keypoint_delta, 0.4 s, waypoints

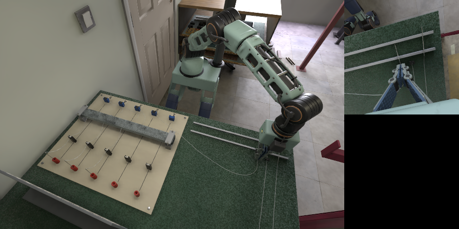R 328 620 284, 0 100 0, 94 0 -33, 0. Base. Camera 644, -2 78 62, 100 2 0

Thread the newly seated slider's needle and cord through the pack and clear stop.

R470461511499500505503500493 B500500500
